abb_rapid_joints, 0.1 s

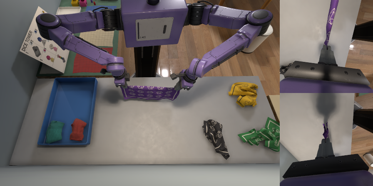R joints 132 60 49 132 -52 -82 4, 381 -189 997, 1 10 -99, -99 13 0, 2. L joints 117 48 62 119 90 76 -57, 421 111 997, -3 -23 -97, -99 14 0, 2. Torso joints 775. Base. Camera 784 -126 1757, -42 2 -91, 9 100 -1
T_ROB_R: MoveAbsJ [131.7,60.4,49.3,132.1,-51.6,-82.4,3.7], vmax, fine, tool0;
T_ROB_R: g_MoveTo 2.3;
T_ROB_L: MoveAbsJ [117.3,48.0,62.3,119.3,89.6,75.8,-56.6], vmax, fine, tool0;
T_ROB_L: g_MoveTo 2.3;
Set_torso [774.7];
Set_base [0.0,0.0,0.0];

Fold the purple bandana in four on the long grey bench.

T_ROB_R: MoveAbsJ [131.7,60.4,49.3,132.2,-51.7,-82.4,3.7], vmax, fine, tool0;
T_ROB_R: g_MoveTo 1.4;
T_ROB_L: MoveAbsJ [117.3,48.0,62.3,119.4,89.6,75.8,-56.5], vmax, fine, tool0;
T_ROB_L: g_MoveTo 0.5;
